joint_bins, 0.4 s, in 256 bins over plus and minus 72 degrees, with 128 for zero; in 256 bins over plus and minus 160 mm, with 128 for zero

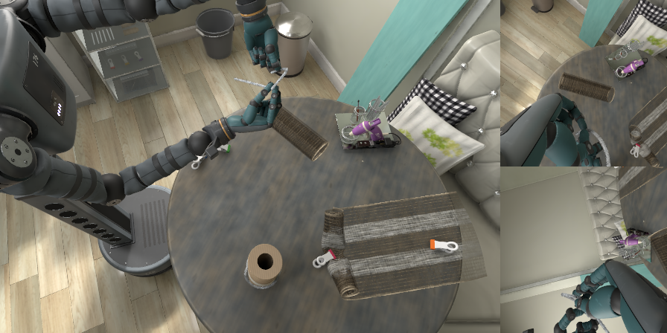R joints 13 -8 -9 93 15 1 121, 582 -67 1085, 56 47 69, 83 -38 -41, 0, tips 15 40 125, 26 50 126, 6 50 125, -10 43 56, -22 42 51. L joints 86 2 -45 41 59 -94 113, 610 -22 1085, 8 -81 -58, -28 -58 77, 0, tips 18 -37 107, 20 -52 109, 6 -45 63, -10 -43 56, -22 -42 51. Torso joints 748. Camera 413 -503 1595, 12 44 -89, 97 -26 0

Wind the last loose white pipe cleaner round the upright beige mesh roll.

131 145 119 137 127 104 146 0 128 128 128 128 128 128 128 128 128 128 128 128 128 128 128 123 138 118 144 125 142 103 0 128 128 128 128 128 128 128 128 128 128 128 128 128 128 128 128
